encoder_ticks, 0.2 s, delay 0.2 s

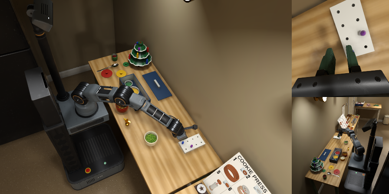R joints 49 59 56 -153 -45 -54, 550 -470 84, 49 -6 -87, -19 -98 -4, 28. Torso joints 484. Base. Camera -54 -964 1397, 31 52 -79, 89 -45 6
2606,2721,2684,313,1531,1439,28,484,0,0,2048

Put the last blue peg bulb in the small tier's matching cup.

2618,2765,2617,306,1545,1450,28,484,0,0,2048
